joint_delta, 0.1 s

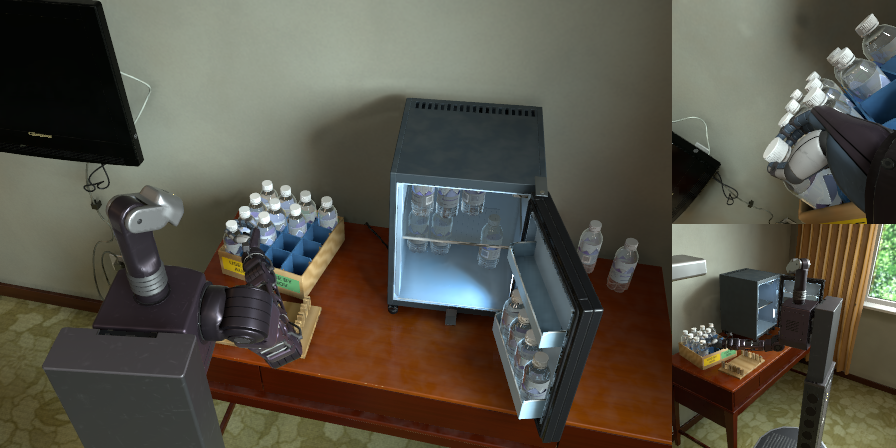R joints 23 6 -27 72 -15 1 123, 630 21 165, 49 87 3, 87 -49 -2, 24, tips 12 19 104, 20 57 105, 5 54 105, -9 36 47, -18 35 43. Torso joints 700. Base. Camera -762 -452 1425, 75 10 -66, 10 -99 -3

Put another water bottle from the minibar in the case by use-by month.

R499500501500500501500499t500499500i500501500m500501500r500499500l501499501 B500500500
